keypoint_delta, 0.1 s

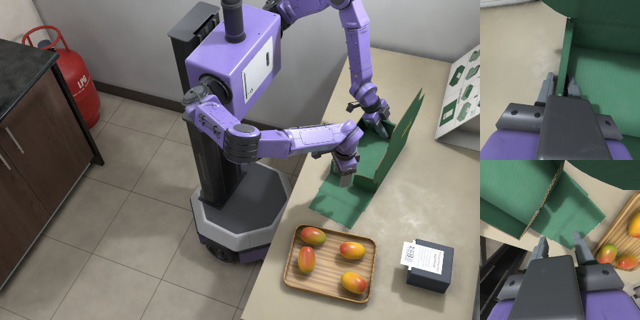R 232 1338 935, 1 100 0, 22 0 -97, 51. L 431 1424 1188, 47 86 -17, -57 15 -81, 26. Base. Camera 2251, -6 79 60, 100 7 0

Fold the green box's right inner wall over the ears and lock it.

R489506482514500499486501505 L500513496507497500506496501 B500500500
